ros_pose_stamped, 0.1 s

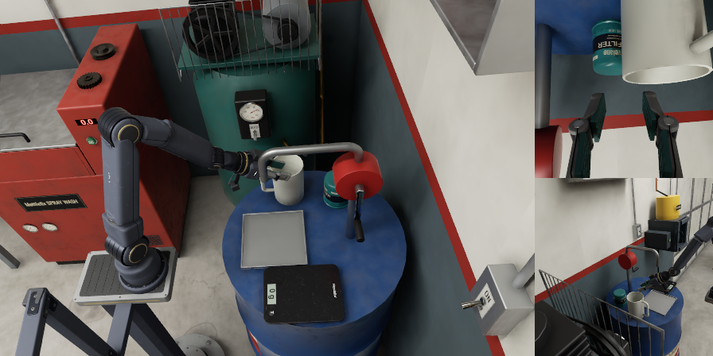R 504 272 188, 77 26 -58, -32 95 0, 40. Camera 535 -539 1073, -6 66 -75, 100 -1 -9
pose: {position: {x: 0.5038, y: 0.2722, z: 0.1881}, orientation: {x: -0.142, y: 0.877, z: 0.075, w: 0.453}}
gripper: {position: 0.0398}

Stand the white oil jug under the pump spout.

pose: {position: {x: 0.5092, y: 0.2740, z: 0.1821}, orientation: {x: -0.141, y: 0.877, z: 0.076, w: 0.453}}
